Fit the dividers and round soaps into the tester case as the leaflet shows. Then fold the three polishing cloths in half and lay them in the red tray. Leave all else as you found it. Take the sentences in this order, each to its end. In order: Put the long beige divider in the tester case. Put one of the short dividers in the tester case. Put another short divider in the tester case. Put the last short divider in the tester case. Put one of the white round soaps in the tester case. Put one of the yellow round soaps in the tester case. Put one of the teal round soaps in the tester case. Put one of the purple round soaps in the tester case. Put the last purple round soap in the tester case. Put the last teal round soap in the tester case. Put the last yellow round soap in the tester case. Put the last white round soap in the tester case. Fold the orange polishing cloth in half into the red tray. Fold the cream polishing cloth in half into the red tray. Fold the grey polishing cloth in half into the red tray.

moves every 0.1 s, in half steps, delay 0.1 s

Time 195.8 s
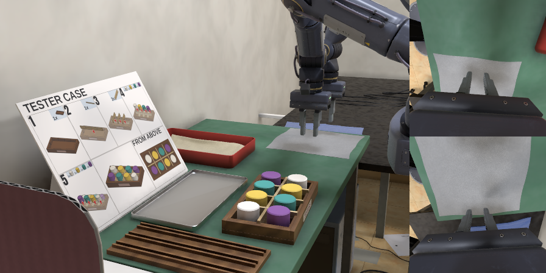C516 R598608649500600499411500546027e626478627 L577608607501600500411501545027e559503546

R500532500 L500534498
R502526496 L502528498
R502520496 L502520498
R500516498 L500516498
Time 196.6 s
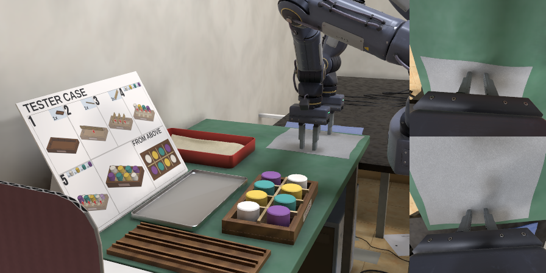C516 R598618649500600500411500546027e620486631 L577618607501600500411500545027e558509550

hold
hold
hold
R502502498500500500494 L502500498500500500494
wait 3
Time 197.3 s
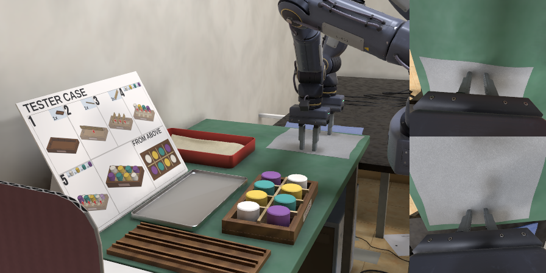C516 R598618649500600500411500546026e620487631 L577618607500600500411500545024e559510550

hold
hold
R500502498500500500493 L500500498500500500494
hold
hold
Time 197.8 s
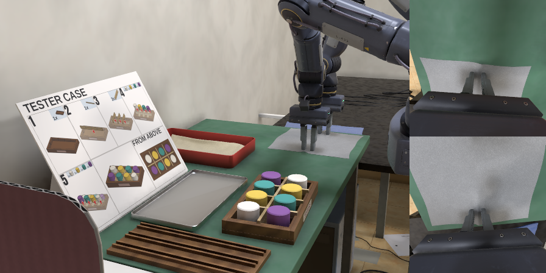C516 R598618649500600500411500546016e620487631 L577618607500600500411500545016e559510550

hold
R502502498500500500494 L502500500500500500494
hold
hold
L500500498
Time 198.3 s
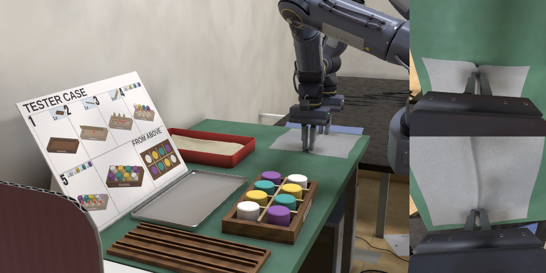C516 R598618649500600500411500546010e620487631 L577618607500600500411500545010e559510550

R502502498500500500495 L500500498500500500495
R502502498500500500495 L500500498500500500495
R502502498
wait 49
R502496498 L502494498
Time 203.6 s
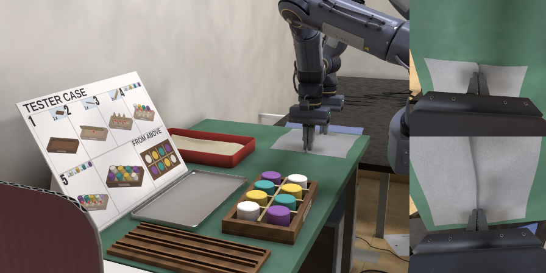C516 R598618649499600500411500546002e620487631 L577618607500600500411501545002e559510550

R502490498 L502488498
R502480498 L500478498
R502472498 L500472498
R502466498 L502466498
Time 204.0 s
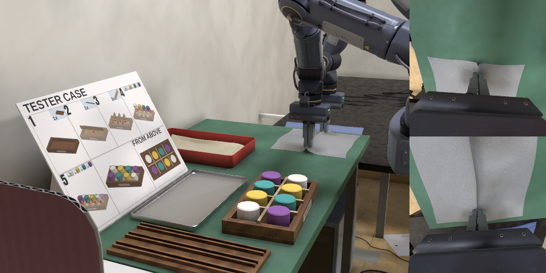C516 R598615649500600499411500546002e621485630 L577615607500600500411500545002e559508549

R500460498 L502462498e496484483
R500456498 L500456498
R500452498 L500454498
R502452498 L500452498
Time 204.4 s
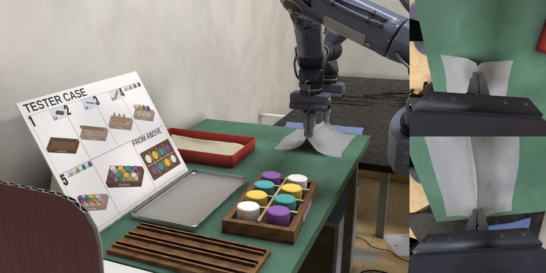C516 R598607649500600500411500546002e626479627 L577606607500600500411500545002e559504546

R500452498 L500452498
R500452500 L500452498
R502452500 L500452498
R502452498 L500452498
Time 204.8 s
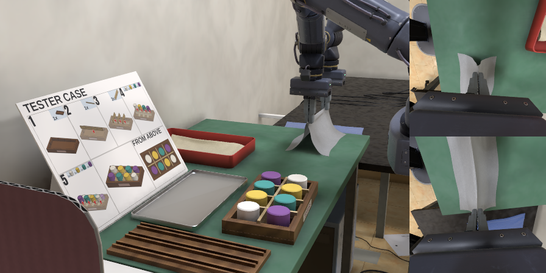C516 R598596649500600500411500546002e631472623 L577596607500600500411500545002e560498543

R500452498 L500452498
R500454498 L500454498
R500452498 L502454498
R502456498 L500456498
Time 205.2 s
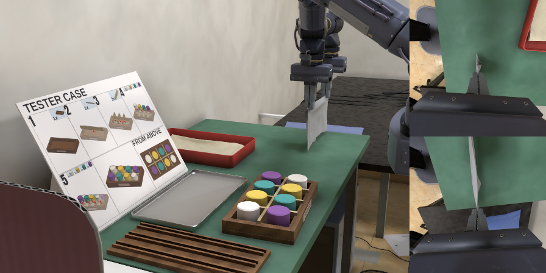C516 R598586649500600499411500546002e638467620 L577586607500600500411500545002e561492539

R502458500 L500458498e500488486
R500464498 L500464498
R500470498 L500472498
R502478500 L502478498
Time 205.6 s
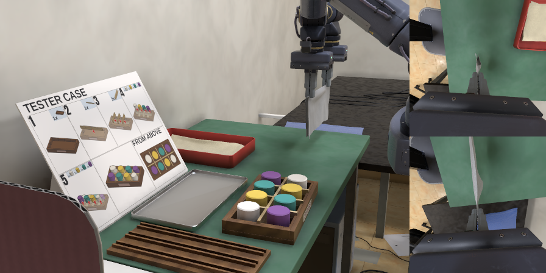C516 R598577649499600499411500546002e643463617 L576577607500600500411501545002e562489537

R502484498 L502484498
L500490498
R500496498
hold
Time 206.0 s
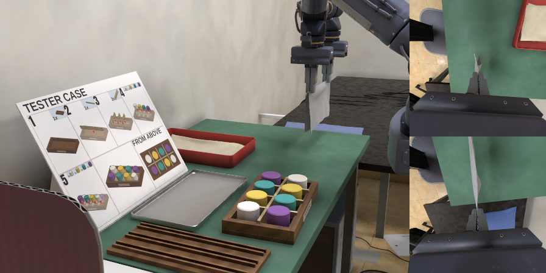C516 R598575649500600499411500546002e645462616 L577574608500600500411501545002e563488536

hold
hold
hold
L500500496
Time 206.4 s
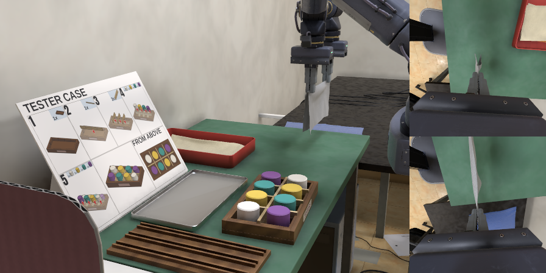C516 R598575649500600499411500546002e645462616 L577574608500600500411501545002e563488536

hold
hold
hold
L502498496
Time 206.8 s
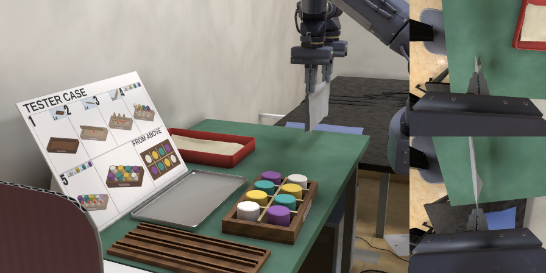C516 R598575649500600499411500546002e645462616 L577575607500600500411501545002e563488536

hold
hold
hold
hold
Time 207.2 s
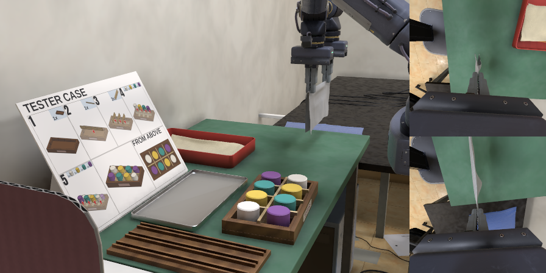C516 R598575649500600499411500546002e645462616 L577575607500600500411501545002e563487535

hold
hold
hold
hold
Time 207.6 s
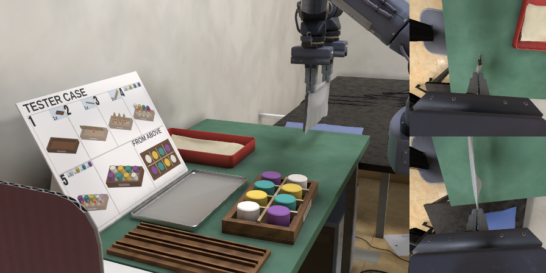C516 R598575649500600499411500546002e645462616 L577575607500600500411501545002e563487535

hold
hold
hold
hold
hold
